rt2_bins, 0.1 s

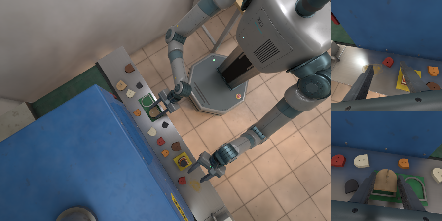R 636 -32 64, 69 0 -72, 0 -100 0, 55. L 632 381 161, 64 24 -73, 35 -94 0, 68. Base. Camera 640 80 1143, -6 -8 -100, -84 54 1

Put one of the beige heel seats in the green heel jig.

0 128 128 127 129 127 127 166 128 128 128 128 128 128 119 128 128 128
